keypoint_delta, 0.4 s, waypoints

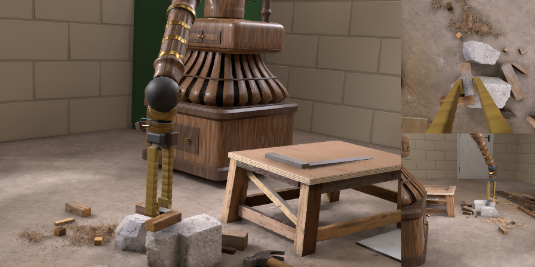R -95 480 1428, 0 100 0, 56 0 83, 30. Camera 638, 1 18 98, 100 -5 0

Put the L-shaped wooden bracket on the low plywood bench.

R572403568519501524481500478
